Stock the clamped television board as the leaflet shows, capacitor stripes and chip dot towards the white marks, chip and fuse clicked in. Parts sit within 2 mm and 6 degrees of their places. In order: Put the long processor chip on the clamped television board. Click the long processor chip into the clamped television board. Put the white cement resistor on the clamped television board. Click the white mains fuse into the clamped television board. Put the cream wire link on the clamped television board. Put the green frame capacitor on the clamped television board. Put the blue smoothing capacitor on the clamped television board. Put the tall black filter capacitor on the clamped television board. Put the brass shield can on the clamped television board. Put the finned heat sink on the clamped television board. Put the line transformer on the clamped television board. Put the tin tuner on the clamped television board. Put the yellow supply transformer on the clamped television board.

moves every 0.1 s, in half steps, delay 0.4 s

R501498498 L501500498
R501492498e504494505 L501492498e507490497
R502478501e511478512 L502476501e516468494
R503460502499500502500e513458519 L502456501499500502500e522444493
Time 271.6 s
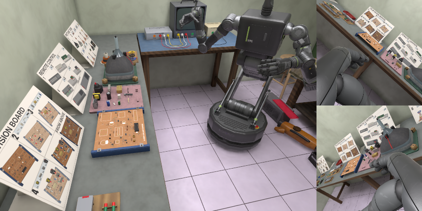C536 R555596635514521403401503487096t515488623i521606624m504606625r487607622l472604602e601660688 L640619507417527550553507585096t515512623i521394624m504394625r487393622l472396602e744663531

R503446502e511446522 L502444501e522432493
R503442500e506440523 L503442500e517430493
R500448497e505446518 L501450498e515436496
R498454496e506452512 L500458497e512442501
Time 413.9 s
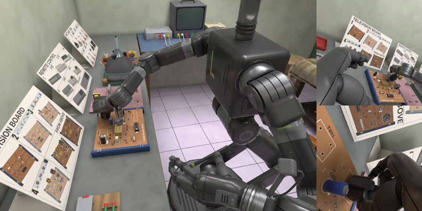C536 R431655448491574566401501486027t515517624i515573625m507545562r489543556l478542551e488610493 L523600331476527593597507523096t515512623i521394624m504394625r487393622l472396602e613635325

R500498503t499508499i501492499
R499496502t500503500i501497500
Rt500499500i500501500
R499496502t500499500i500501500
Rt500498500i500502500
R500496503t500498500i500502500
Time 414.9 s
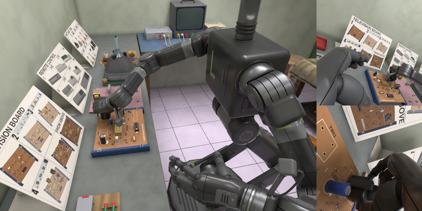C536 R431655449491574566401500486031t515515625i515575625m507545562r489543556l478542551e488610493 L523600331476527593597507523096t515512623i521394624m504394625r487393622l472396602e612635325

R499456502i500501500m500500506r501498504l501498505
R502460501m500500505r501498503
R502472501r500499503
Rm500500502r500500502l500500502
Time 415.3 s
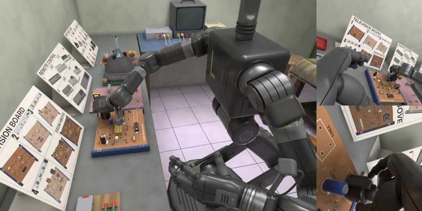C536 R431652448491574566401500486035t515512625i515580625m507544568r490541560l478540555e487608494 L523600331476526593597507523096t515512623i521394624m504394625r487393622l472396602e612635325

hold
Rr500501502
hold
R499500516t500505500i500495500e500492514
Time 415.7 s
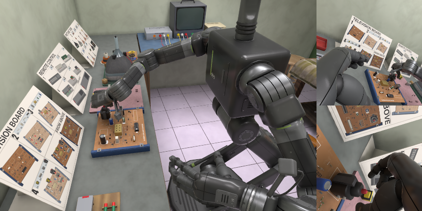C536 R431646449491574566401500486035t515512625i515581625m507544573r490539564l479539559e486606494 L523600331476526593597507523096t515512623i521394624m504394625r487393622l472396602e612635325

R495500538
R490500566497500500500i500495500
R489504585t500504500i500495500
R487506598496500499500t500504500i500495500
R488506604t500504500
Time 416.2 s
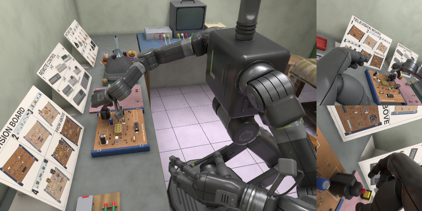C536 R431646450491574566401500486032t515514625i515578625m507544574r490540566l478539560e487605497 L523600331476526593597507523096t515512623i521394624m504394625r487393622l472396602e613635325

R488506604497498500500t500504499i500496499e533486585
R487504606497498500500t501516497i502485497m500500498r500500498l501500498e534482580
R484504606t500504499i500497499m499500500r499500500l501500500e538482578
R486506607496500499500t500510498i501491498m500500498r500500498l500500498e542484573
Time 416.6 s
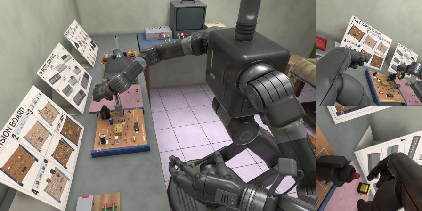C536 R429647465491575565401500486025t515519625i515573625m507544574r490540566l478539560e490605509 L523600331476527593597507523096t515512623i521394624m504394625r487393622l472396602e613635325

R487506606t499493502i499509502m500500501r500500501l500500501
R485506605497500500500
R485512597497498500500
R487514584
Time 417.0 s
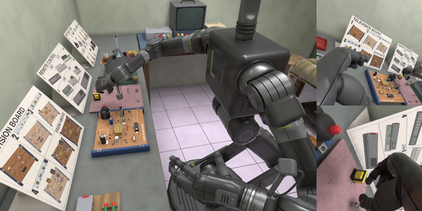C536 R426648488490577564401500485010t516529623i516564624m506544573r490540565l479539559e499601529 L523600331476526593597507523096t515512623i521394624m504394625r487393622l472396602e613635325

R491520565
R494526547
R497524525
R499512512
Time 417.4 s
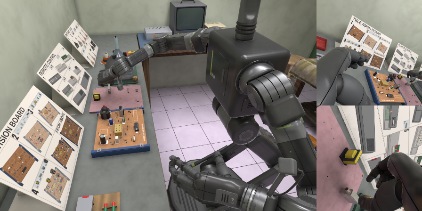C536 R423650508490578562401500484019t515523625i515571625m506544574r490540566l479539560e507599539 L523600332476527593597507523096t515512623i521394624m504394625r487393622l472396602e612635325

R500504503498500499500
hold
hold
R498498499
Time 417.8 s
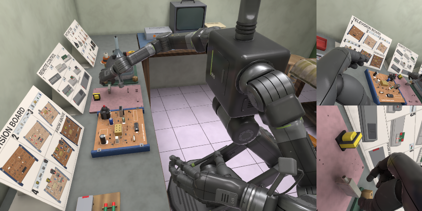C536 R422655517490578562401500484020t515523625i515571626m506544574r490540566l479539560e510600542 L523600332476527593597507523096t515512623i521394624m504394625r487393622l472396602e613635325

hold
hold
R497500498
hold
hold
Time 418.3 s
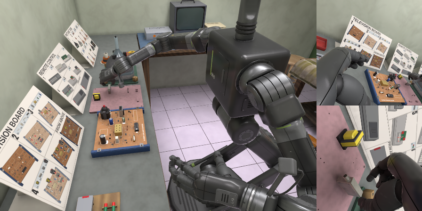C536 R422655517490579561401500484020t515523625i515571626m506544574r490540566l479539560e510600542 L523600332476527593597507523096t515512623i521394624m504394625r487393622l472396602e612635325

hold
R503508502
R505520503500500503500
R503528502
R500526500e496504495
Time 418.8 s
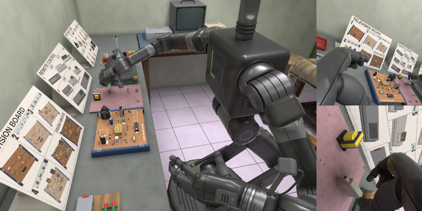C536 R422655517490579561401500484020t515523625i515571626m506544574r490540566l479539560e509600541 L523600332476527593597507523096t515512623i521394624m504394625r487393622l472396602e612635325

R500522500
R499514502
hold
hold
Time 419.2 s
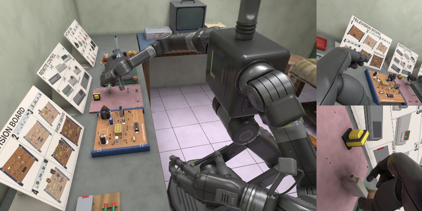C536 R423660517489578561401499484020t515523625i515571626m506544574r490540566l479539560e510601541 L523600332476527593597507523096t515512623i521394624m504394625r487393622l472396602e613635325

hold
hold
hold
hold
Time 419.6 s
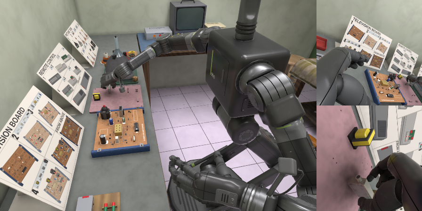C536 R423662517489578561401499484020t515523625i515571626m506544574r490540566l479539560e510602541 L523600332476527593597507523096t515512623i521394624m504394625r487393622l472396602e612635325

R502500501
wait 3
Rt501508500i500495500
hold
Ri500494500
Rt500506500i500494500
Rt499506500i500494500
Rt499506500i500494500
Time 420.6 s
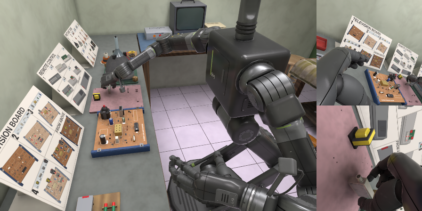C536 R423662517489578561401499484016t515526625i515569626m506544574r490540566l479539560e510602541 L523600332476527593597507523096t515512623i521394624m504394625r487393622l472396602e612635325

Rt500506500i501494500
Rt500503499i500497499
Rt501507498i501494498m500500499r500500499l500500499
Rt501507497m500500497r500500497l501500497
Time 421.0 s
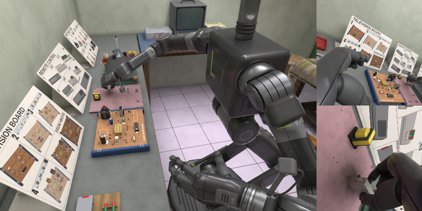C536 R423662517489578561401499484004t515534625i515562626m506544574r490540566l479539560e510602541 L523600332476527593597507523096t515512623i521394624m504394625r487393622l472396602e612635325

Rt501508497i501492498
Rm500500497r500500497
Rm500500497r500500497l500500498
hold
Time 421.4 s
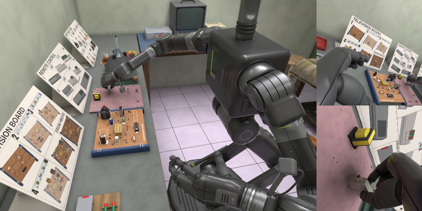C536 R423662517489578561401499484002t515535625i515561626m506544574r490540565l479539559e510602541 L523600332476527593597507523096t515512623i521394624m504394625r487393622l472396602e612635325

Rt500508498m500500497r500501498l500500498
R500496500
R500486500
R502472501m500500498r500501499l500501499
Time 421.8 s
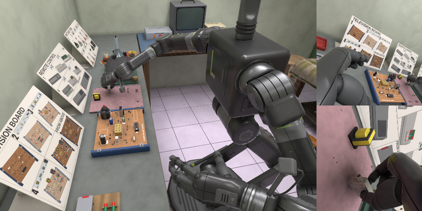C536 R423662517489578561401499484002t515536624i515560626m507544570r490540561l479539556e510602541 L523600332476527593597507523096t515512623i521394624m504394625r487393622l472396602e612635325

R503454500500490500500
R507440497501478498500
R514434488500466500500
R521440478500458500500
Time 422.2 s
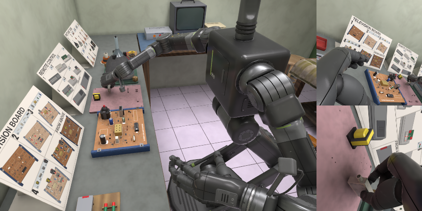C536 R423659517489578561401499484002t515536625i515560626m507544567r490541560l479539555e510601541 L523600332476527593597507523096t515512623i521394624m504394625r487393622l472396602e612635325

R527452468498452499500
R530466465498448499500
R535478461500444500500
R535486461500442500500
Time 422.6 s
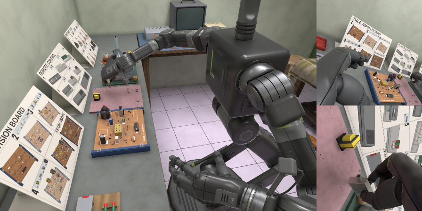C536 R425647515476578558407499463002t515536625i515560626m507544566r490541559l478540554e516594548 L523600332476527593597507523096t515512623i521394624m504394625r487393622l472396602e612635325

R537494458498438499500
R537498458498436499500
R537500458498436499500
R534500458500436500500
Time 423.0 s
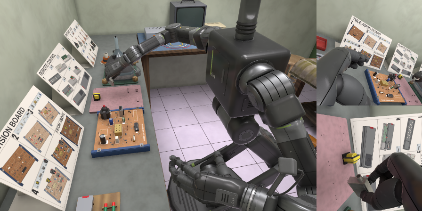C536 R431642507457578545427499431002t515536625i515560626m507544566r490541559l478540554e524589555 L523600332476527593597507523096t515512623i521394624m504394625r487393622l472396602e612635325

R532500459500438500500
R529500462498442499500
R529502462500442497500
R529500459498438499500
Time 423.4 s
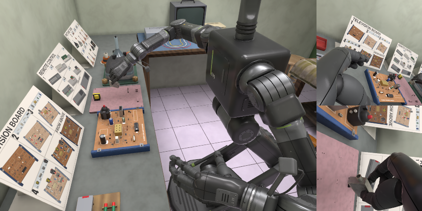C536 R438642497442578522464500407002t515536625i515560626m507544566r490541559l478540554e531585558 L523599332476527593597507523096t515512623i521394624m504394625r487393622l472396602e612635325

R532500454498434499500
R532500454500432500500e475512487
R533500453500430500500e462512481
R532498451500428500500
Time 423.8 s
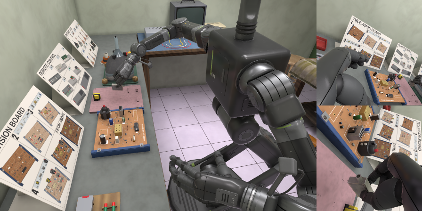C536 R444642489438579500499500400002t515536625i515560626m507544566r490541559l478540554e531584558 L523599332476527593597507523096t515512623i521394624m504394625r487393622l472396602e612635325

R532500451498428499500
R529500452500430500500
R528502454501434498500
R528500454501436498500e442514454
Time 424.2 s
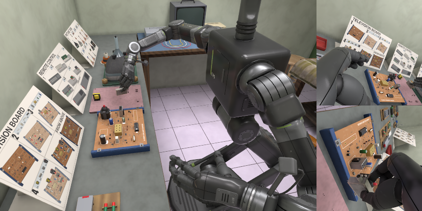C536 R451642479445578472545500411002t515536625i515560626m507544566r490541559l478540554e527586556 L523600332476527593597507523096t515512623i521394624m504394625r487393622l472396602e613635325

R527502455500438500500e440510450
R525504457500440500500t501507498
R525512457501442498500
R523514460502446501500
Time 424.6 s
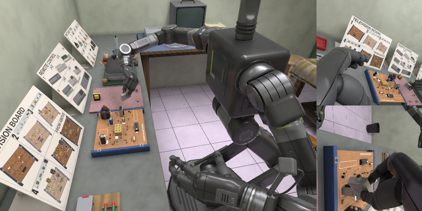C536 R459642467468579447585499447002t515536625i515560626m507544566r490541559l478540554e513592547 L523599332476527593597507523096t515512623i521394624m504394625r487393622l472396602e612635325

R521524463502450501500
R519536469500454500500
R514544476501460498500e465516446
R508544486501472498500
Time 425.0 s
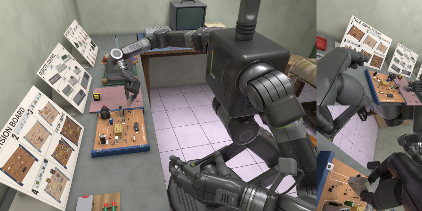C536 R465644458491578439599499485002t515536625i515560626m507544566r490541559l478540554e502594536 L523600331476527593597507523096t515512623i521394624m504394625r487393622l472396602e612635325

R502532494500484500500
R500520500
hold
hold
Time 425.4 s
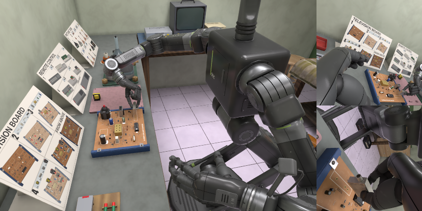C536 R469651453509579439599499513002t515536625i515560626m507544566r490541559l478540554e495598526 L523600331476527593597507523096t515512623i521394624m504394625r487393622l472396602e612635325

hold
hold
R498502506502498497500
R497504508505496493500
R497504505
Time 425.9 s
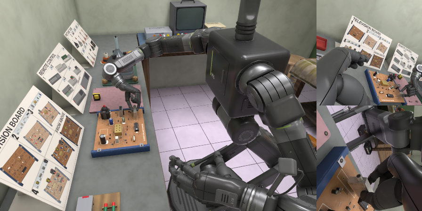C536 R469654453511579439599499516002t515536625i515560626m507544566r490541559l478540554e495599524 L523600331476527593597507523096t515512623i521394624m504394625r487393622l472396602e612635325

R499504502
R500506503
R502508501
R499508502
R500506500
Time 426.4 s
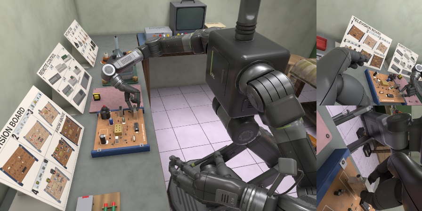C536 R468655454514579441598496517002t515536625i515560626m507544566r490541559l478540554e494600522 L523600331476527593597507523096t515512623i521394624m504394625r487393622l472396602e612635325

R499504502
hold
hold
hold
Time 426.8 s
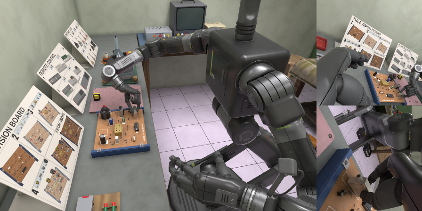C536 R468657454514579441598496517002t515536625i515560626m507544566r490541559l478540554e494600522 L523600331476527593597507523096t515512623i521394624m504394625r487393622l472396602e612635325

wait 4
Rt501505499i501495499
R500498503t500501500i500499500
Rt500499500i500501500
Rt500499500i500501500
R500498500t500498500i500502500
R500496500t500498500i499503500
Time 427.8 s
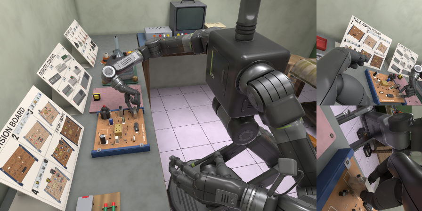C536 R469657454514579441598496517003t515535625i515561626m507544566r490541559l478540554e494601522 L523600331476527593597507523096t515512623i521394624m504394625r487393622l472396602e612635325

R500494500t500493499i499506499m500500502r500500502l500500501
R499490502t500488499i499511499m500498504l500500502
R499480502t500484500i500514500m500499504
R497468505498502499500t500487500i500512500m500499504r500500502l500500502
R481464516498516499500m499501504
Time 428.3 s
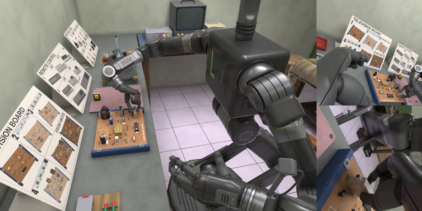C536 R469657454514579441598496517007t515532625i515563626m507544566r490541559l478540554e494600522 L523600331476527593597507523096t515512623i521394624m504394625r487393622l472396602e612635325

R462466530498532499500m499501504r500500502l500500502e514482529
R445478544499546502500r500500502e520482538
R432486555499556502500m500500501e525486542
R423496561497562500500r500500502l501500501e528496540
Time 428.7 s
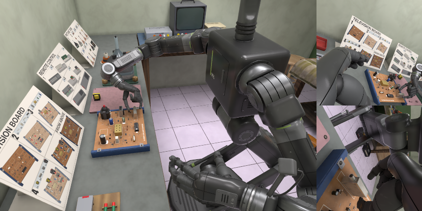C536 R468652455513579440599495516029t515517625i515578626m507543571r490541562l478540556e494599523 L523600331476527593597507523096t515512623i521394624m504394625r487393622l472396602e612635325

R416498563496566502500e530496538
R415500565498568503500r500499501
R411500567499572504500l500499501
R411500564499572504500r500499501
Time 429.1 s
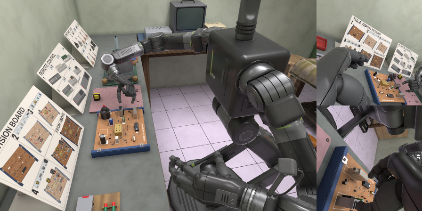C536 R453648465489579439597496477032t515515624i515580625m506544574r490541564l478540558e499596532 L523600331476527593597507523096t515512623i521394624m504394625r487393622l472396602e612635325

R412500563499572504500
R414500560500568503500e517494517
R415502558500566503500e509492511
R423508551502562504500
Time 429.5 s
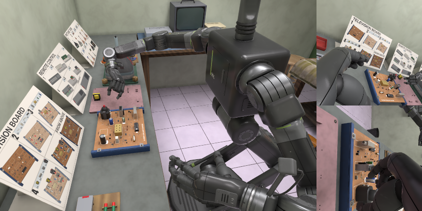C536 R434648479460578451575497434032t515515624i515580625m506544574r490540566l479539559e504596538 L523600332476527593597507523096t515512623i521394624m504394625r487393622l472396602e613635325

R433516543502554504500
R449526530500542503500
R466530517500528503500
R484524508500514503500
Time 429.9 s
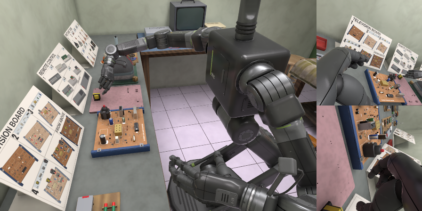C536 R417649492441577475537499407032t515515624i515580625m506544574r490540566l479539559e506595540 L523600332476527593597507523096t515512623i521394624m504394625r487393622l472396602e612635325

hold
R500500500
hold
hold
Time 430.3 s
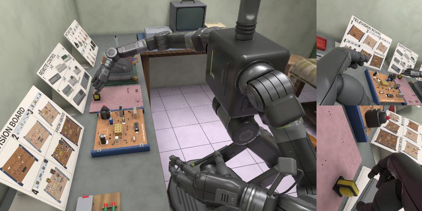C536 R409654497436576489516499401032t515515624i515580625m506544574r490540566l479539559e506597539 L523600332476527593597507523096t515512623i521394624m504394625r487393622l472396602e612635325

hold
hold
R500498497
R501498496
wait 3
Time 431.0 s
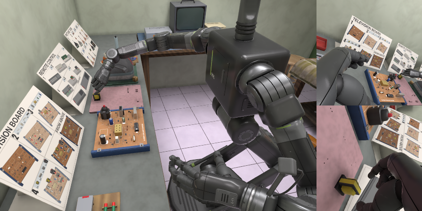C536 R409654497436576489516499401032t515515624i515580625m506544574r490540566l479539559e506598539 L523600332476527593597507523096t515512623i521394624m504394625r487393622l472396602e612635325

R502518504t500505500i500495500
R503536507502502501500
R504542505i500495500
R500528503t500504500i500495500
R500516500t500504500i500495500
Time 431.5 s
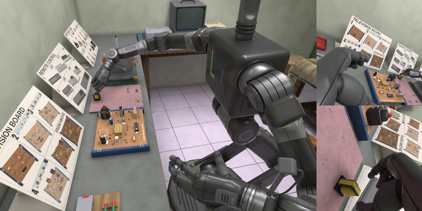C536 R409655497436576489516499401032t515515624i515579625m506544574r490540566l479539559e506598539 L523600332476527593597507523096t515512623i521394624m504394625r487393622l472396602e612635325

Rt500504500i500495500
Rt500504500i500494500
R500500500t500504500i500494500
Rt500504500i500494500
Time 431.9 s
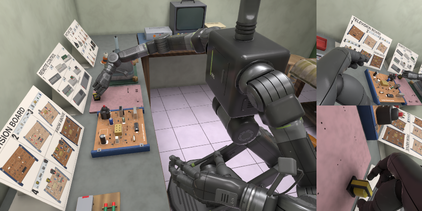C536 R409662498435575490515500401023t515520624i515573625m506543574r490540566l479539559e506601538 L523600332476527593597507523096t515512623i521394624m504394625r487393622l472396602e612635325

Rt500504500i500499500
Rt500503499i500496499
Rt501507498i501492497m500500498r500500497l500500498
Ri501491497m500500497l501500497
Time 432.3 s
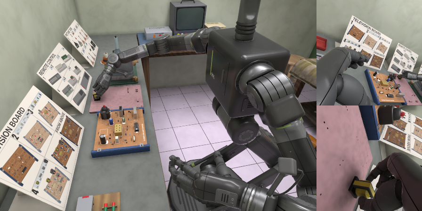C536 R410662497435575490515500401016t515525624i515568626m506543574r490540566l479539559e506602538 L523600332476527593597507523096t515512623i521394624m504394625r487393622l472396602e612635325

Rt501507499i501491498m500500497
Rm500500497r500500497l501501497
Rm500500497
Rm500500497r500500497l500500498
Rm500500497r499500497l500500498
R499494502
